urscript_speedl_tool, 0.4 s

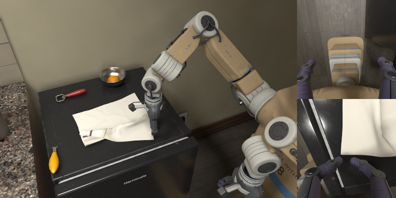R 17 730 661, 0 100 -1, -11 1 99, 15, tips 0 -16 146, 0 16 147. L 252 703 346, 0 100 0, -40 0 92, 126, tips 0 75 146, 0 -74 147. Camera 775, 0 66 75, 100 0 0

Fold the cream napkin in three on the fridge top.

speedl(in_tool([0.013, 0.000, 0.064, 0.00, -0.01, -0.04]), a=5) # right
rq_move(224) # right
set_thumb([0.000, 0.000, 0.000]) # right
set_index([0.000, 0.000, 0.000]) # right
speedl(in_tool([0.000, 0.000, 0.000, 0.00, 0.00, 0.00]), a=5) # left
rq_move(0) # left
set_thumb([0.000, 0.000, 0.000]) # left
set_index([0.000, 0.000, 0.000]) # left
